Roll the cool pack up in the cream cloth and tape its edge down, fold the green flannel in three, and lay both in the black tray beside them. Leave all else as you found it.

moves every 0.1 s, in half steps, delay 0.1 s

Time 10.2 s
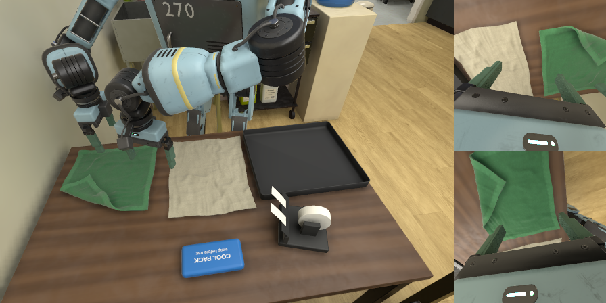C544 R402622391500600500496500600110e364582455 L444618363500600501404500529110e519543360

hold
hold
hold
hold
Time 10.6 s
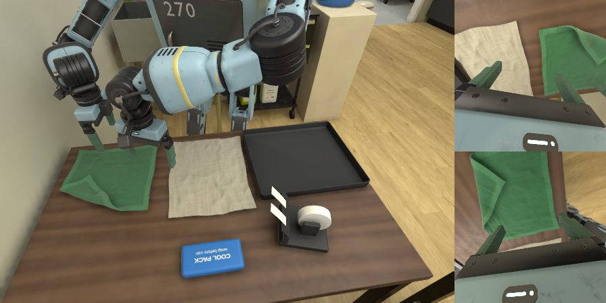C544 R403621391500600500496500600110e364582455 L445617363500600501404500529110e520543361

hold
hold
R535510517500498500488e493494495 L527510472498518503500
R568520535500498500477e495490489 L553520442494536505494
R578524542499498502500e510506492 L562522431493542507500
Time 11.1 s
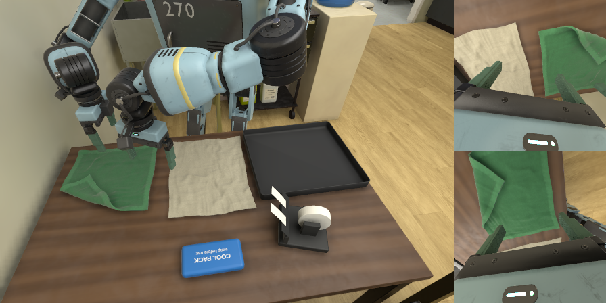C544 R408623394500600500495500600100e364581454 L449619359499600499407499538109e526543359

R578522542500496500482 L561520433494542508500
R580526543 L560524434494542508500
R578524542500498500488 L558522433493542507500
R581524541500496500500 L560524434493542507500
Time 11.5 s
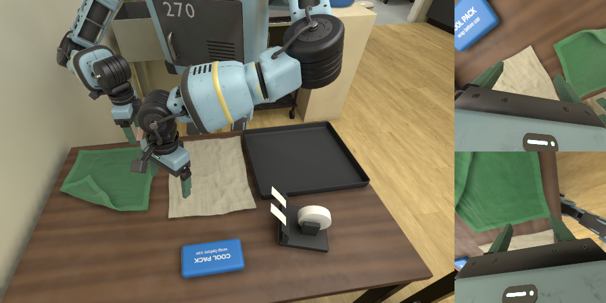C544 R425628403500600500494500600068e371588454 L462624344491600496424496565104e540544358

R581524541500496500489 L563524434493544507496
R579522540 L560522434494542505500e544500504
R580524543500496500488 L561520433494542505500e538500505
R578524542 L560520434493544507500
